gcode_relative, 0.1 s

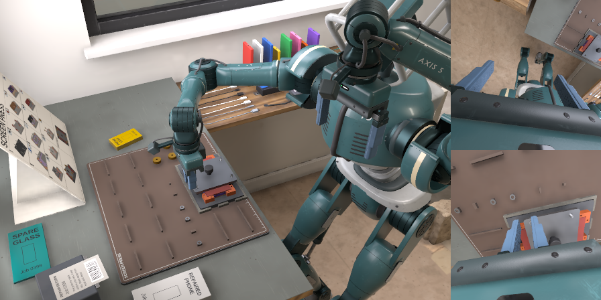R 471 -210 85, -1 0 -100, -18 -98 0, 20. L 347 177 436, 0 0 -100, 0 -100 0, 110. Base. Camera 879 600 936, -42 -65 -64, -83 55 -2

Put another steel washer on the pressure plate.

T1 G91 G1 X11.9 Y3.9 Z-12.8
